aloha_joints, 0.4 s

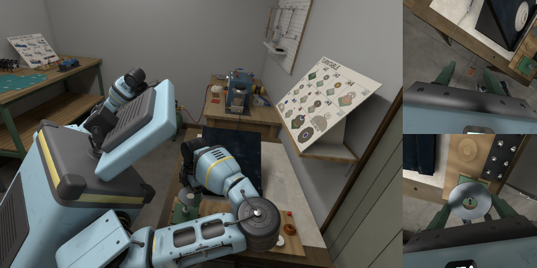R joints 146 36 -91 123 109 -91 100, 404 -122 139, 0 0 -100, -24 -97 0, 93. L joints 122 52 -38 115 93 -115 35, 484 272 281, 38 -19 -91, -42 -91 1, 65. Torso joints 261. Base. Camera 26 -569 756, 58 64 -51, 77 -63 8
[2.124, 0.899, -0.661, 2.002, 1.624, -2.009, 0.610, 0.59, 2.542, 0.636, -1.584, 2.146, 1.908, -1.585, 1.754, 0.85, 0.261, 0.000, 0.000, 0.000]

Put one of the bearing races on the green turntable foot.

[2.123, 0.901, -0.660, 2.003, 1.625, -2.008, 0.610, 0.59, 2.455, 0.627, -1.653, 2.223, 1.784, -1.503, 1.837, 0.78, 0.261, 0.000, 0.000, 0.000]
